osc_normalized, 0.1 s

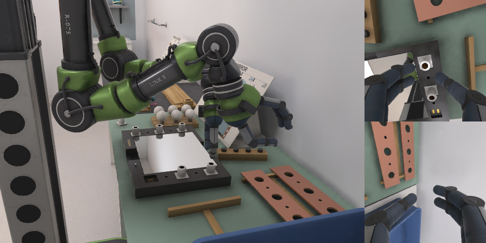R 463 -386 245, 82 -6 -57, 58 15 80, 27, tips 0 -23 145, 12 22 147, -12 22 146. L 399 -183 110, 4 3 -100, -29 -96 -4, 33, tips 0 25 145, 12 -25 146, -12 -25 146. Base. Camera 92 -910 505, 26 89 -37, 96 -27 3

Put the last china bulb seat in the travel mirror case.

[0.000, 0.000, 0.000, 0.000, 0.000, 0.000, 0.57, 0.000, 0.000, 0.000, 0.000, 0.000, 0.000, 0.000, 0.000, 0.000, 0.000, 0.000, 0.000, 0.000, 0.000, 0.000, 0.48, 0.000, 0.000, 0.000, 0.000, 0.000, 0.000, 0.000, 0.000, 0.000, 0.000, 0.000, 0.000]
